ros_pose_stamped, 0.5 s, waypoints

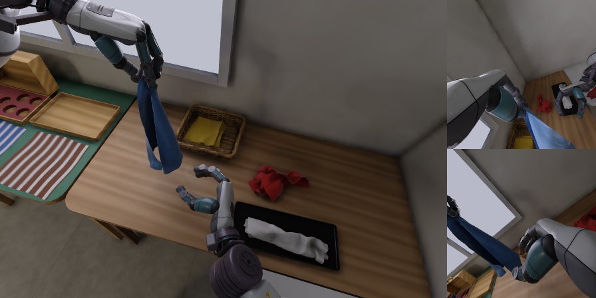R 660 -21 234, 14 95 -29, 99 -15 0, 49, tips 21 23 154, 30 93 155, 6 93 155. L 734 123 460, 10 -30 -95, -53 79 -31, 0, tips 19 -49 154, 31 -64 155, 6 -59 154. Base. Camera 441 -191 777, 54 22 -81, 46 -89 7
right_pose: {position: {x: 0.6601, y: -0.0214, z: 0.2344}, orientation: {x: -0.608, y: -0.524, z: -0.452, w: 0.389}}
right_gripper: {position: 0.0495}
right_thumb: {thumb_x: 0.0212, thumb_y: 0.0230, thumb_z: 0.1536}
right_index: {index_x: 0.0299, index_y: 0.0930, index_z: 0.1547}
right_middle: {middle_x: 0.0063, middle_y: 0.0928, middle_z: 0.1546}
left_pose: {position: {x: 0.7340, y: 0.1233, z: 0.4596}, orientation: {x: -0.279, y: 0.947, z: -0.160, w: 0.005}}
left_gripper: {position: 0.0000}
left_thumb: {thumb_x: 0.0190, thumb_y: -0.0493, thumb_z: 0.1536}
left_index: {index_x: 0.0312, index_y: -0.0636, index_z: 0.1553}
left_middle: {middle_x: 0.0062, middle_y: -0.0586, middle_z: 0.1535}
base: {forward: 0.0000, left: 0.0000, turn_left: 0.000}

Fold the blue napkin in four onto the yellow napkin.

right_pose: {position: {x: 0.6599, y: -0.0210, z: 0.2344}, orientation: {x: -0.608, y: -0.524, z: -0.452, w: 0.389}}
right_gripper: {position: 0.0500}
right_thumb: {thumb_x: 0.0211, thumb_y: 0.0232, thumb_z: 0.1536}
right_index: {index_x: 0.0302, index_y: 0.0936, index_z: 0.1548}
right_middle: {middle_x: 0.0063, middle_y: 0.0929, middle_z: 0.1546}
left_pose: {position: {x: 0.7442, y: 0.1122, z: 0.4630}, orientation: {x: -0.198, y: 0.967, z: -0.160, w: -0.008}}
left_thumb: {thumb_x: 0.0226, thumb_y: -0.0667, thumb_z: 0.1477}
left_index: {index_x: 0.0294, index_y: -0.0506, index_z: 0.1505}
left_middle: {middle_x: 0.0058, middle_y: -0.0559, middle_z: 0.1522}
base: {forward: 0.0001, left: 0.0000, turn_left: 0.000}
